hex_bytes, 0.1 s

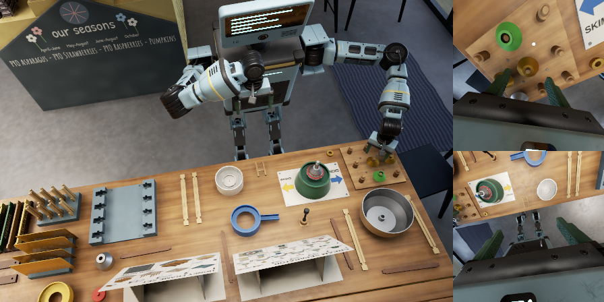R 20 974 845, 0 100 0, -99 0 -15, 110. L 580 1386 877, 0 100 1, -81 -1 58, 70. Base. Camera 1469, -7 83 56, 100 8 0

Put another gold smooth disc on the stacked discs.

8008008008008008000007F98028158008008005BF800800800
